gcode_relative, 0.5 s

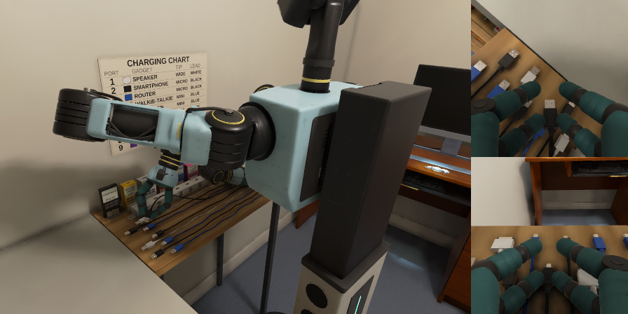R 409 -158 27, 15 -90 -41, -99 -16 -1, 13, tips 19 -14 131, 19 14 131, -19 10 129, -19 -14 130. L 332 287 87, -15 54 -82, 67 67 32, 17, tips 19 17 131, 19 -16 131, -19 -12 130, -19 15 131. Base. Camera -322 557 579, 68 -60 -42, -65 -76 5

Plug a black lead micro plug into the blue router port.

T1 G91 G1 X-3.7 Y1.4 Z32.9 A10.7 B-6.5 C-9.4 S12.6
T2 G91 G1 X0.1 Y-0.2 Z-0.2 A0.0 B0.0 C0.0 S16.7
